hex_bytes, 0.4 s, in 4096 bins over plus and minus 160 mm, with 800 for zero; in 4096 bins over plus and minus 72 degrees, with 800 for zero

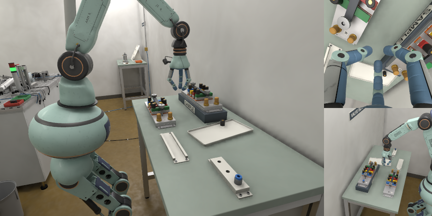R 75 232 892, -1 100 1, 95 1 30, 25, tips 0 -21 146, 18 10 147, -18 11 146. Base. Camera 390, -2 35 94, 100 4 0

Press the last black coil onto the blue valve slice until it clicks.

3EBB5B8E47F780292ED21800800800800800800800800800800800800
